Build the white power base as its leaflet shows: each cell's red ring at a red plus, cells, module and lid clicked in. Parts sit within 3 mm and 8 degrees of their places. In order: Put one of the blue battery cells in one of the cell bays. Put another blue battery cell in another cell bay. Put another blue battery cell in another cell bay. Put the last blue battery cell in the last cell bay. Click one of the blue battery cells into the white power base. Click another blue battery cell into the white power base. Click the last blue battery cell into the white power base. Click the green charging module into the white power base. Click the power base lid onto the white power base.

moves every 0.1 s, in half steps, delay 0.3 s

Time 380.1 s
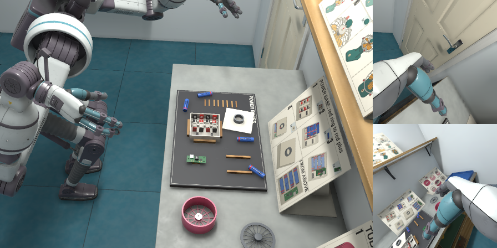C547 R447701447581549534540496409119t521486652i530630654m506630655e349783446 L553724629562546437448464423119t521513652i530370654m506370654e461769711

hold
B495502500
B483506500
B467510500
B454514500
B449517500
B451516500
B460513500
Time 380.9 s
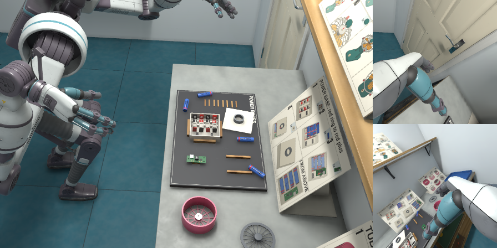C547 R439701449580549534540496409119t521486652i530630654m506630655e343783447 L546725631562546437448463423119t521513652i530370654m506370654e454769712

B475508500
hold
hold
hold
hold
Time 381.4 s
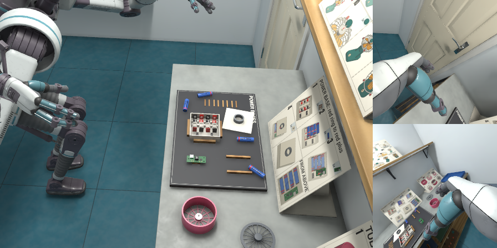C547 R416700454581548533540496408119t521486652i530630654m506630655e320783452 L522723636563545437448464423119t521514652i530370654m506370654e431769717

hold
hold
hold
hold
hold
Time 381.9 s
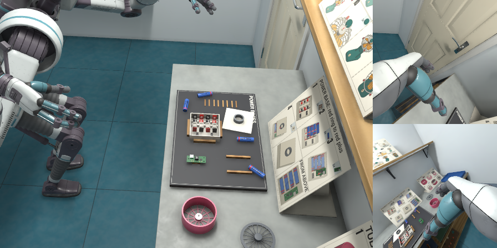C547 R418700453581549533540496409119t521486652i530630654m506630655e320783452 L524723635563546437448464423119t521514652i530370654m506370654e432769717

hold
hold
Ri499500500m500495500
Ri496500500m500471496
Ri494500499m501438475
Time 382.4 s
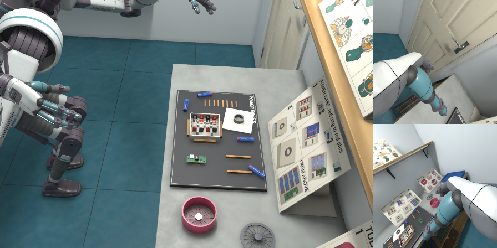C547 R418701453581549533540496409119t521486652i530630654m506630655e320783452 L524724635562546437448464423119t521514652i530370654m506370654e431768717

Ri493500499m502438452
Rm502461449
Rm502485469
Rm501496489
Rm500498493
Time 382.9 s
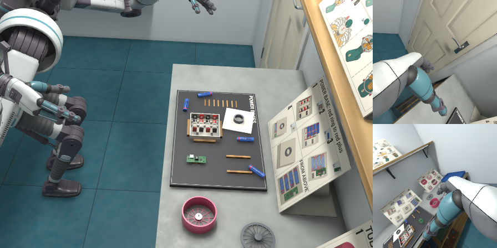C547 R418701453581549533540496409089t521486652i523629653m507562617e320783452 L524724635562546437448464423119t521514652i530370654m506370654e431769717

Rm500499495
hold
hold
hold
hold
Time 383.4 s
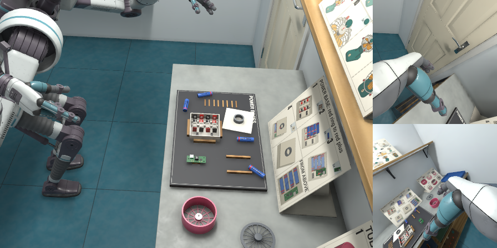C547 R418701453581549533540496409085t521486652i522629653m508554593e320783452 L524724635562546437448464423119t521514652i530370654m506370654e431769717

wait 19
R521504502497496505500t500502500i500491502
R544508506495492511500t500505501i500488502
R574512509492488519500t500508501i500487501
R594514511489484524500t500509501i500489500
R612518514485482526500t500510500i500490500
R621520515482480526500t500510500i500494500
R627522517481480528500t500511500i500495500
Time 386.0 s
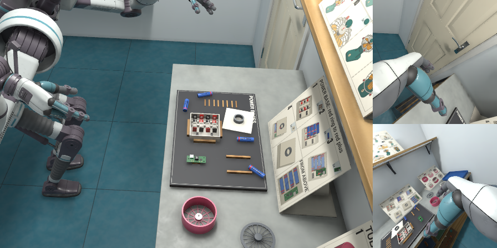C547 R426702455575555536545496411074t522491653i522617655m508554593e322777447 L524724635562546437448464423119t521514652i530370654m506370654e431768717

R627522517479480527500t500502500i500498500
R627522519477480526500t500508500i500489500m500500498
R626522521477480526500t500501500i500499500m500500499e584394458
R625524523476480525500t500504500e596392469
R626526525473478525500m500500501e601396477
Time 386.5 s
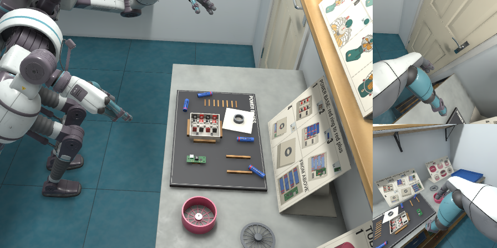C547 R456709458551577537562497421054t522506653i522606654m508554593e336753432 L524724635563546437448464422119t521514652i530370654m506370654e431768717

R625528530471478524500
R624530532470478523500
R622532535468476522500
R620536541466474521500
R618538544463474518500
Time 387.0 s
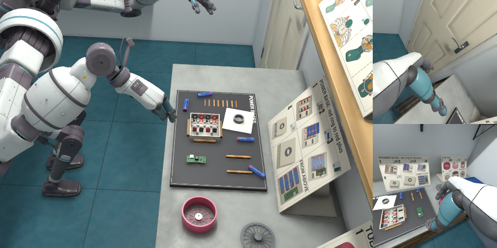C547 R487717464524593527577499436050t522510653i522605654m508554593e362725424 L524724635563546437448464422119t521514652i530370654m506370654e431768717

R614542549462474517500e625428540
R611544554460474516500e624438549
R607548559460474516500e626450557
R604550561457472514500
R601556565455472513500
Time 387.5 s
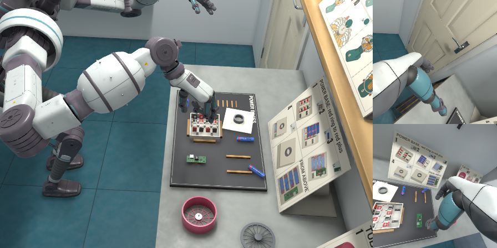C547 R516727473501600500590499456049t522510653i522605654m508554593e394703430 L524724635563546437448464422119t521514652i530370654m506370654e432768717

R596562566454472510500
R592566563457472507500
R589574558461474504500e595496577
R581580551464476502500e586510573
R562590537476484500500e561526552
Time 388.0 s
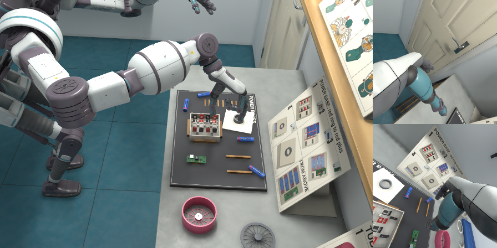C547 R540739485491594466597500476049t522510653i522605654m508554593e425691447 L524724635563546437448464422119t521514652i530370654m506370654e431768717

R540590523487490498500
R522576510
R511556502
R504530501
hold
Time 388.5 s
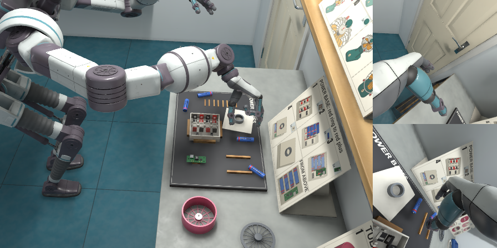C547 R559760497496580440600501494049t522510653i522605654m508554593e445694463 L524724635563546437448464422119t521514652i530370654m506370654e431768717

hold
R500500500
R502502501
R505510506500498500500
R506522509
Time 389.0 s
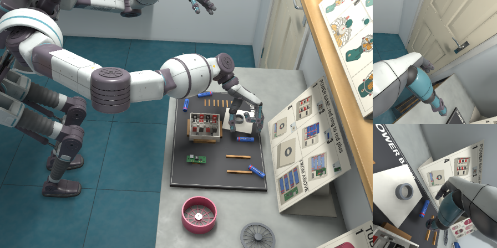C547 R561770498497579439600500496049t522510653i522605654m508554593e446697464 L524724635562546437448464423119t521514652i530370654m506370654e431768717

R504536501
R502542489
R500536486502500501500
R500524490
R498512496
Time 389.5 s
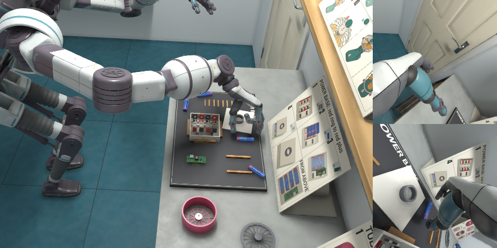C547 R562774499498579439600500497049t522510653i522605654m508554593e448698466 L524724635562546437448464423119t521514652i530370654m506370654e431768717

hold
hold
hold
Rt500502500i500497500
Rt500506500i500494500
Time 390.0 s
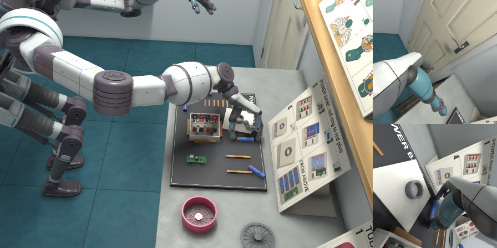C547 R562779496497579439600501497049t522510653i522605654m508554593e448700465 L524724635562546437448464423119t521514652i530370654m506370654e431768717

Rt500509500i500491500
Rt500510500i500495500
Rt500504500i499500500
Ri500495500m500500499
Rt500507499i501488499m500500496
Rt500512499i502484499
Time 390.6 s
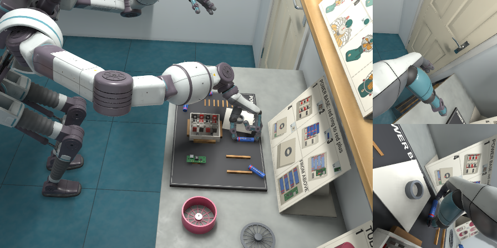C547 R562779496497579439600501497039t522517653i521599654m508554593e448700465 L524724635562546437448464423119t521514652i530370654m506370654e431768717

R500498500500498500500m500500496
R496482502500496500500t501516498i502485498m500500496
R491460503500494500500m500500496e484490484
R481432506500488500500m500500496e472482474
R470418508500478500500
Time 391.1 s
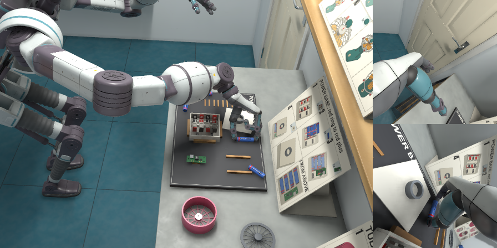C547 R562779496498579439600501497039t521517653i521597655m508554588e448700465 L524724635562546437448464423119t521514652i530370654m506370654e431768717

R449432514503458499500m500500496
R432460519503440499500
R422486519504432501500m500500496
R420498521503430502500e391532418
R422504522503428502500m500501498
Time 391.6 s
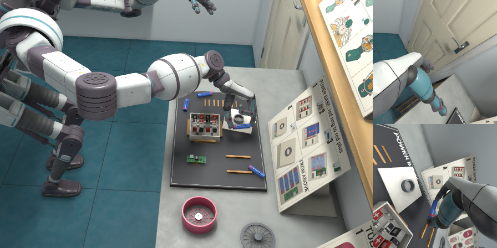C547 R555763500513580441598500521038t522517653i521597654m508554582e438695456 L524724635562546437448464423119t521514652i530370654m506370654e431768717

R423504520504428505500
R428502516504432505500
R434502515505436503500
R439504514505440503500
R442504514504442505500
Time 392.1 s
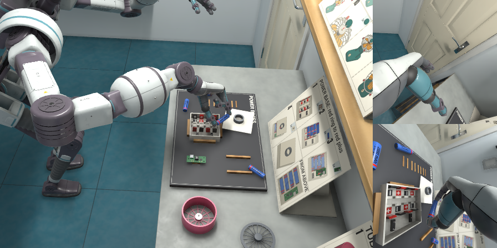C547 R536762506544581460567500574039t522517653i522597654m508555579e411702436 L524724635562546437448464423119t521514652i530370654m506370654e431769717

R445504516504444505500
R443516516502446504500
R443528516502452504500
R454538514502470504500
R472542510502488504500
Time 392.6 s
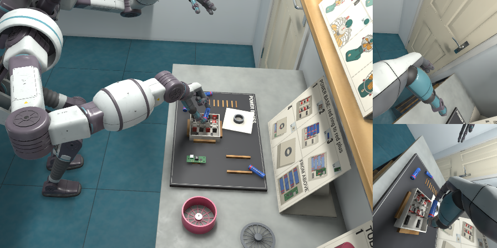C547 R521762511556582489521499598039t522517653i521597654m508555579e395708430 L524724635562546437448464423119t521514652i530370654m506370654e431768717

R487530505
hold
hold
hold
R500502500
